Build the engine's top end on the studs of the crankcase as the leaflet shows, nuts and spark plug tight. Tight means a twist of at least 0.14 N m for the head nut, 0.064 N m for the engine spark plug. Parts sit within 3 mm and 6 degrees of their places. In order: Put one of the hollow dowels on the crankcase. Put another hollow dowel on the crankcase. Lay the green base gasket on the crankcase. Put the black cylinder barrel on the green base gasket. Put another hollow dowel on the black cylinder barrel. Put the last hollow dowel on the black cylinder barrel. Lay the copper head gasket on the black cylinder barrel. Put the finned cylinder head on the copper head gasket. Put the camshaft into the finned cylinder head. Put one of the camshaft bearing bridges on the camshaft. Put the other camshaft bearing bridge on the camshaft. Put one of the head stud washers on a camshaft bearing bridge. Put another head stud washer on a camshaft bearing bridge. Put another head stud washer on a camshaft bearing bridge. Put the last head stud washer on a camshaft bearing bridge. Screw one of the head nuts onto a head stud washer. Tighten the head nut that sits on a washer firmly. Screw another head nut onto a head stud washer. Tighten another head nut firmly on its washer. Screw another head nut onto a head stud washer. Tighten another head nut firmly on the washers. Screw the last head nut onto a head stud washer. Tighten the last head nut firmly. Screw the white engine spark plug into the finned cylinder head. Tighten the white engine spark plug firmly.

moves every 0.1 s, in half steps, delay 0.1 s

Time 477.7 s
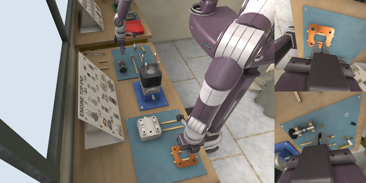C548 R475675496500600501492499600011e508557492 L550684326500600499402500479014e560558338

R554434432
R554434432
R554434432
R552432431
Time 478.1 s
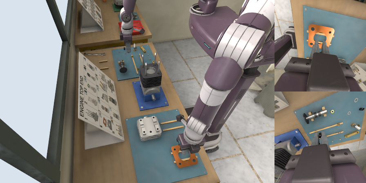C548 R486661481500600501492499600011e514540481 L550684325500600499402500479014e560558338

R554432432
R554434432e559444458
R554434432
R553432434
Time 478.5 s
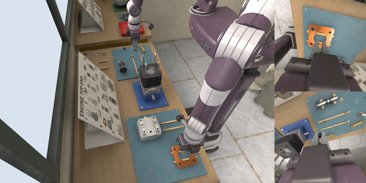C548 R497647466500600501492499600011e526526472 L550684325500600499402500479014e560559338

R554430432
R554434432
R554434432
R553434434
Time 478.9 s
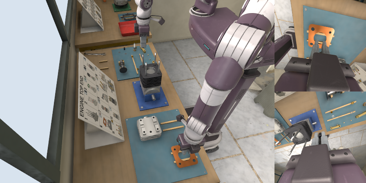C548 R508632451500600501492499600011e540514465 L550684325500600499402500479014e560559338

R550442437
R545460442
R535484454
R524510471
